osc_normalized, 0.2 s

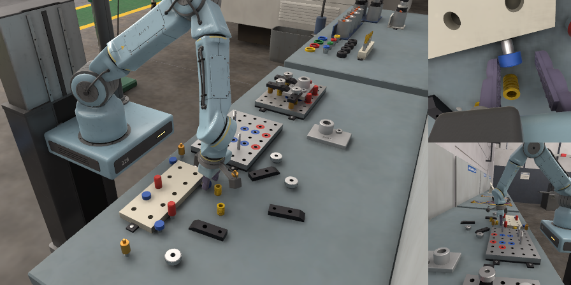R 472 -33 22, -17 2 -99, 6 100 1, 37. Base. Camera 871 -672 667, -42 72 -56, 86 51 0

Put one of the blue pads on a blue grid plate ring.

[0.000, 0.000, 0.000, 0.000, 0.000, 0.000, 1.00, 0.000, 0.000, 0.000]
